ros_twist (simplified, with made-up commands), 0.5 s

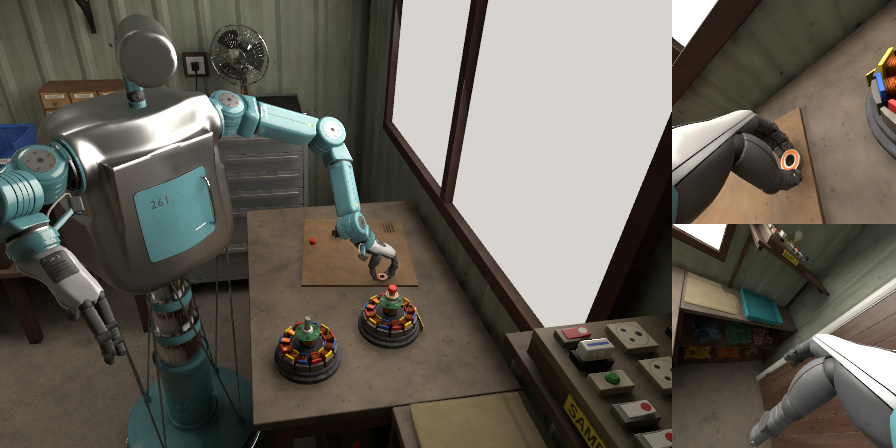R 451 -375 437, 0 0 -100, 100 0 0, 96, tips 15 -12 123, 21 106 124, 4 106 125. L 443 460 27, 0 0 -100, -49 -87 0, 28, tips 15 -26 124, 24 -69 125, 7 -68 125. Base. Camera 1038 -567 960, -51 67 -54, 79 62 2

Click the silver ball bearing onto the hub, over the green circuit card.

right_twist: {linear: {x: 0.000, y: 0.000, z: 0.000}, angular: {x: 0.00, y: 0.00, z: 0.00}}
right_gripper: {position: 0.096}
right_thumb: {thumb_x: 0.000, thumb_y: 0.000, thumb_z: 0.000}
right_index: {index_x: 0.000, index_y: 0.000, index_z: 0.000}
right_middle: {middle_x: 0.000, middle_y: 0.000, middle_z: 0.000}
left_twist: {linear: {x: 0.007, y: -0.115, z: 0.091}, angular: {x: 0.01, y: 0.00, z: -0.57}}
left_gripper: {position: 0.013}
left_thumb: {thumb_x: -0.001, thumb_y: 0.006, thumb_z: 0.002}
left_index: {index_x: 0.000, index_y: -0.003, index_z: 0.001}
left_middle: {middle_x: 0.000, middle_y: -0.004, middle_z: 0.001}
cmd_vel: {linear: {x: 0.000, y: 0.000}, angular: {z: 0.000}}
